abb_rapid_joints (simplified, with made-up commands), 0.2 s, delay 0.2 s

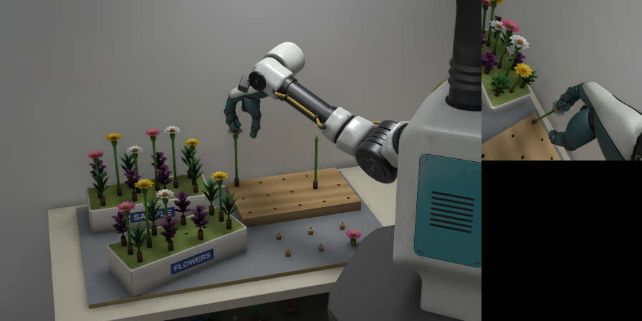R joints 38 34 75 21 -74 10, 586 -516 201, 5 -4 -100, 94 -34 6, 44, tips 15 17 125, 24 76 125, 6 76 125, -10 40 67, -22 39 59. Torso joints 376. Base. Camera -162 1010 989, 40 -80 -46, -90 -43 -2
MoveAbsJ [37.8,33.7,75.2,20.7,-74.1,9.6], v10, fine, tool0;
g_MoveTo 43.9;
Set_thumb [15.2,17.4,124.5];
Set_index [23.7,76.2,125.3];
Set_middle [6.1,76.2,125.0];
Set_ring [-9.7,40.4,66.6];
Set_little [-21.7,39.5,59.1];
Set_torso [375.7];
Set_base [0.0,0.0,0.0];

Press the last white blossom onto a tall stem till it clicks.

MoveAbsJ [36.7,33.7,73.1,21.6,-72.1,9.2], v80, fine, tool0;
g_MoveTo 44.0;
Set_thumb [15.3,17.0,124.5];
Set_index [23.7,76.5,125.6];
Set_middle [6.1,76.6,125.4];
Set_ring [-9.7,40.4,66.7];
Set_little [-21.5,39.5,59.1];
